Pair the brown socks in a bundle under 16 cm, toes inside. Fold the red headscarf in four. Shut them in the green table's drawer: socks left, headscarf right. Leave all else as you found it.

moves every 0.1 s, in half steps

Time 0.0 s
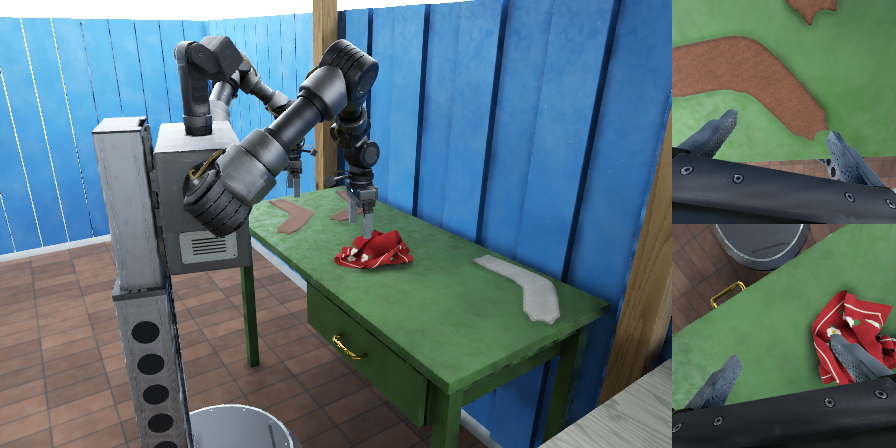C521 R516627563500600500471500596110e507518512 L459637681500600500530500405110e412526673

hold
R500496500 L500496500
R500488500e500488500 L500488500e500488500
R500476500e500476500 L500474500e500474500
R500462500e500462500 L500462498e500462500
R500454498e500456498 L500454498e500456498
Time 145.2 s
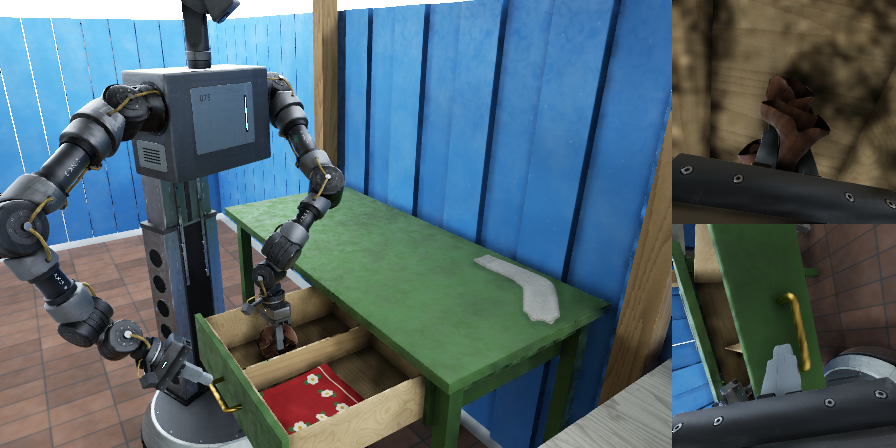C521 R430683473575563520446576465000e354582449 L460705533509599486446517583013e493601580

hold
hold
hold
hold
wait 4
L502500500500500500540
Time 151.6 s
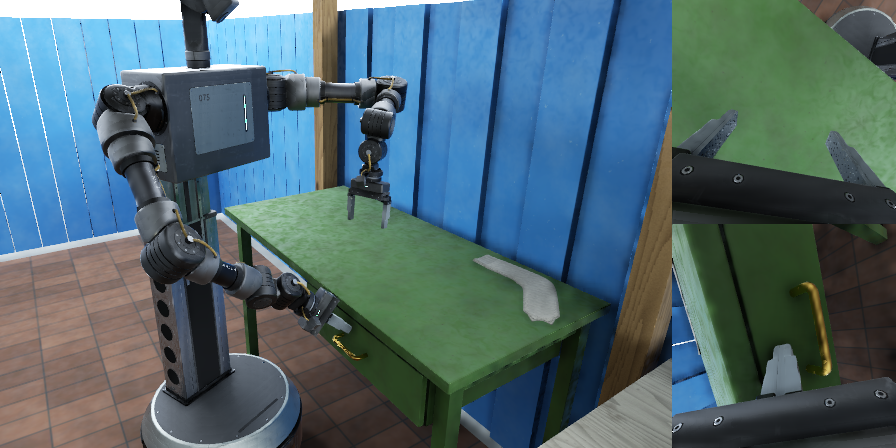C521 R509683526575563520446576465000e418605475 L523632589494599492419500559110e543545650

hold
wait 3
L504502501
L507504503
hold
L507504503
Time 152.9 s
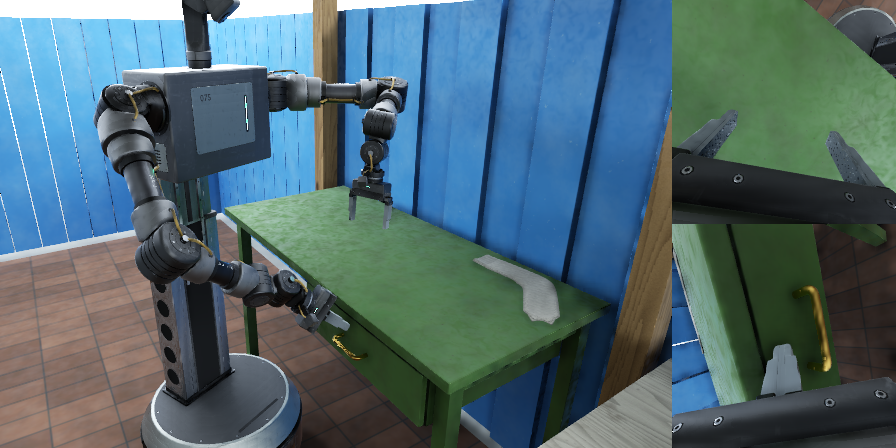C521 R507680524575563520445576464000e415603471 L524633590494599492419500559110e543545651

R439434458500490524540e485416421
R446426461502486530540e501402431 L497498496
R451428466500484533540e510400443 L500500498
R453426468498484535540
R454432470498484535540
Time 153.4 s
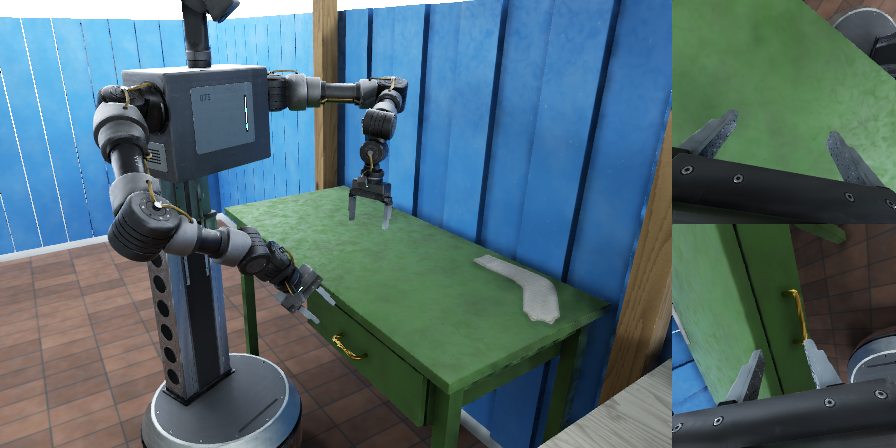C521 R493662514555579527433561457056e413580454 L524633590494599492419500559110e543545650

R467454478500490522534
R486482490500496510500
L500500502
L500500502
hold
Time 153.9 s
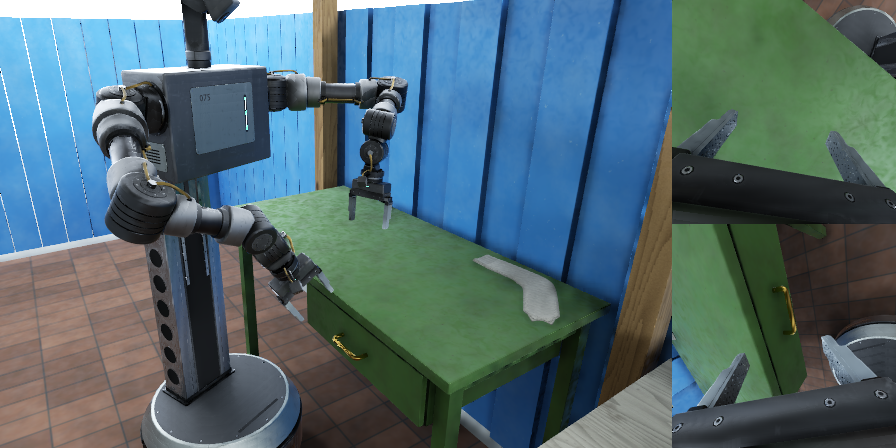C521 R488656511546584529429554454090e415572452 L524633590494599492419500559110e543545651

hold
R500500502
R502500502
hold
hold
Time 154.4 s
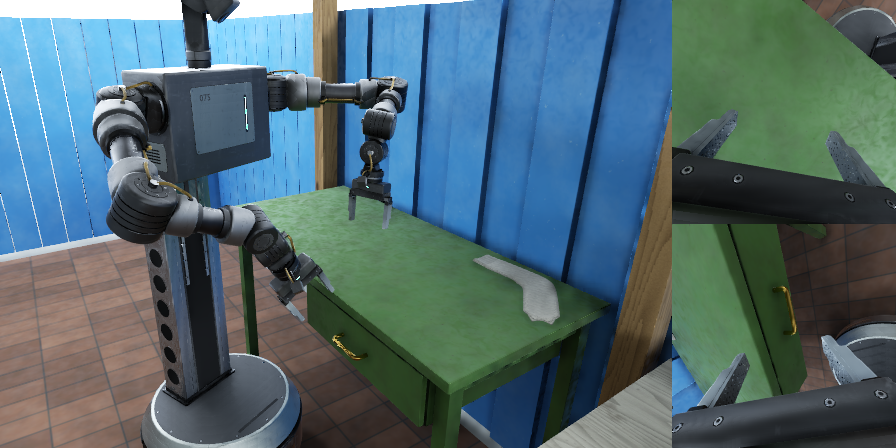C521 R489656512546584529429554454090e415572452 L524633590494599492419500559110e543545651

hold
hold
hold
hold
hold
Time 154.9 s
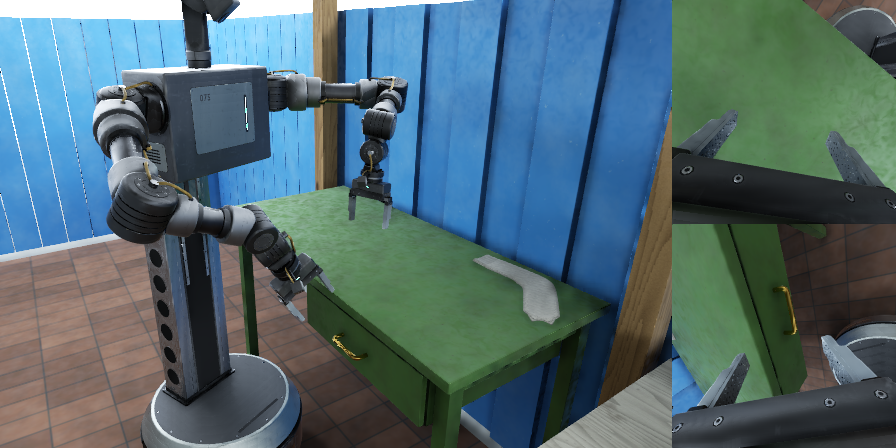C521 R489656512546584529429554454090e415572452 L524633590494599492419500559110e543545651

hold
hold
hold
hold
hold
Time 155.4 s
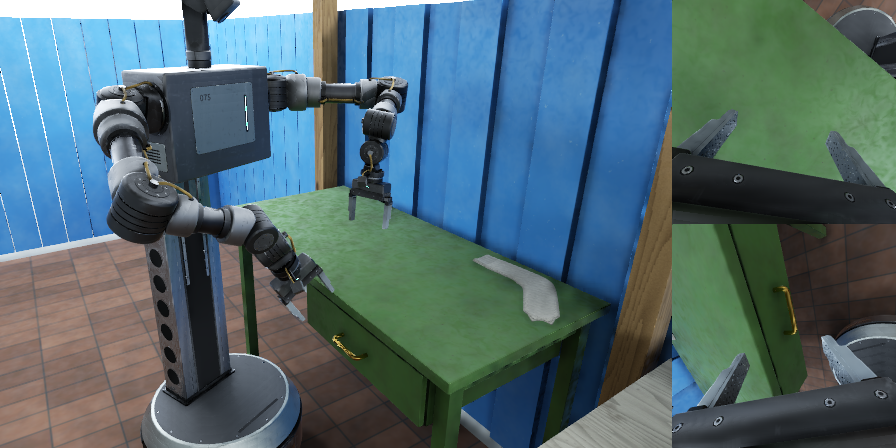C521 R489656512545584529429554454090e415572452 L524633590494599492419500559110e543545651

done
